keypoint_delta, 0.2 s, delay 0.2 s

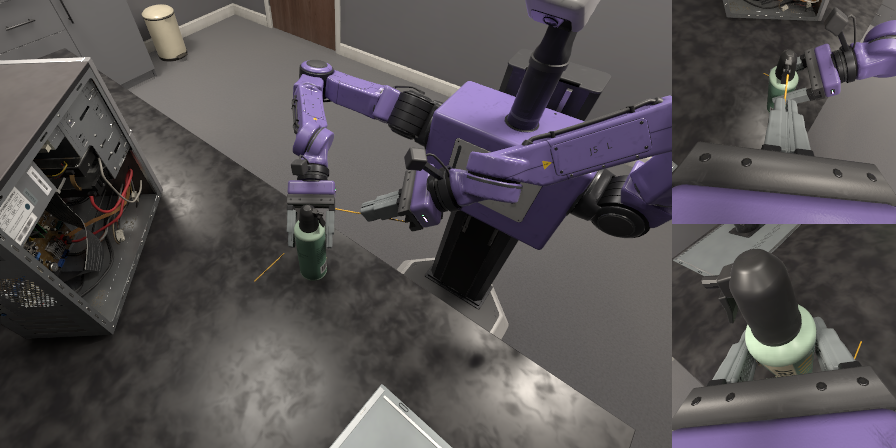R -63 611 444, -3 51 -86, -100 0 4, 65. L 52 493 423, -79 58 20, 24 0 97, 1. Camera 729, -1 78 62, 100 2 0

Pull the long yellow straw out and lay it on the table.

R497490501489501501508501501 L491526494498500491501500500
